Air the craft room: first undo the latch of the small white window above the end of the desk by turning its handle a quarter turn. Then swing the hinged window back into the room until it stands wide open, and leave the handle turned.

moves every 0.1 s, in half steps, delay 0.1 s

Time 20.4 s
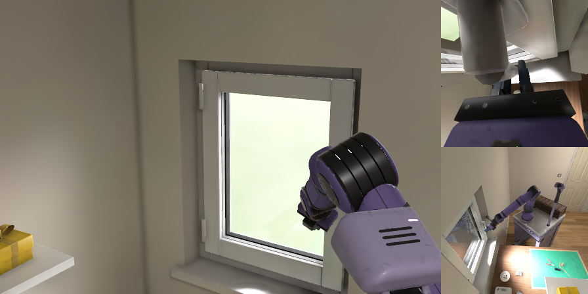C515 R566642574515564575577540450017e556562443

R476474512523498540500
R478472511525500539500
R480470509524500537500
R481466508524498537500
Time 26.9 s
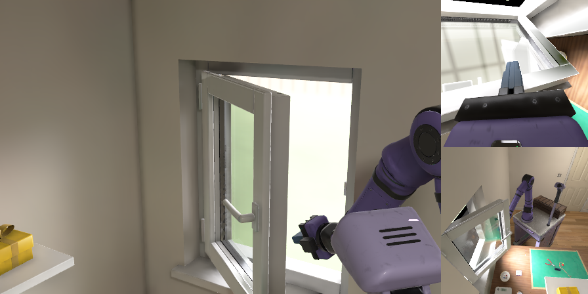C515 R549640547453537580542589484000e590547436

R463496479497492492500
R459494473497490490500
R445494468498486487500
R431494465497484485500
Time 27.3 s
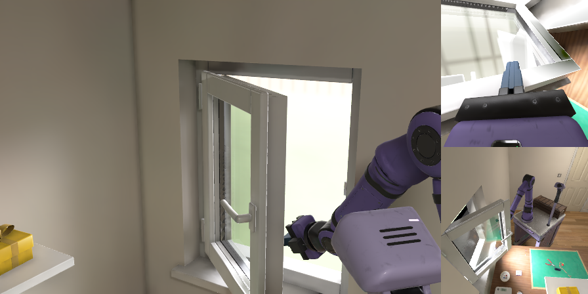C515 R541640545451542577548586484000e589547434

R413494464497480482500
R404494465497478482500
R399494469498476484500
R399494476502478486500
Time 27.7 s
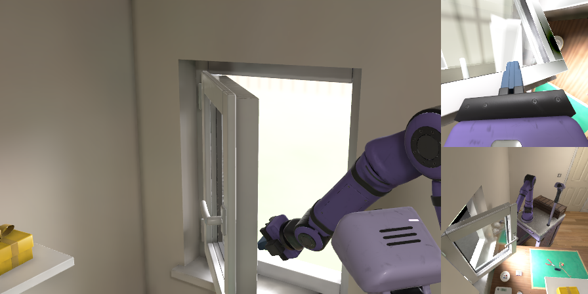C515 R521639537447551568562578490000e586547432

R397494480504480488500
R395496484503482490500e460516516
R397496487504482492500e458518520
R400498487503484493500e460520523
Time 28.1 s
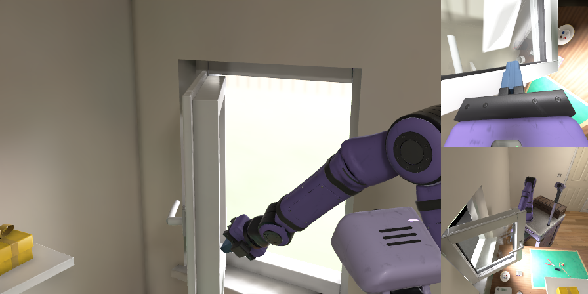C515 R502639533443555561569572500000e579550435

R406500488501488494500
R413504491502490496500
R425506492503492498500
R437504491502494499500
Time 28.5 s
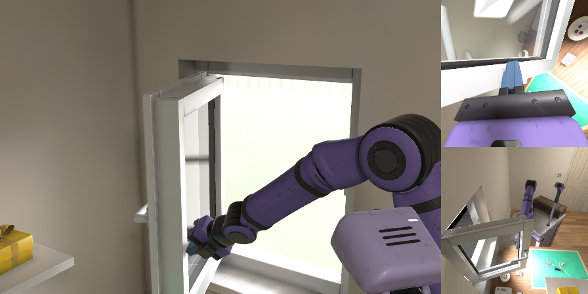C515 R478640531439557555573568510000e570554440

R447502491500496500500
R462502495500498500500
R473500497
R486500498
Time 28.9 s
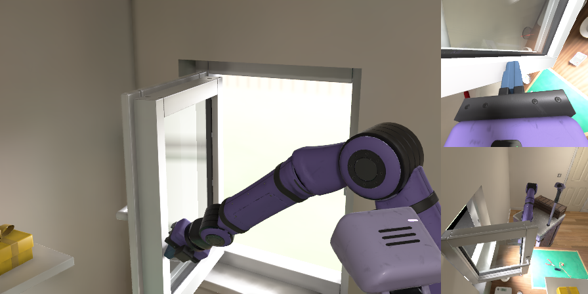C515 R466641529438558553573567512000e564558443

hold
hold
R518492487
R537486476500498500540
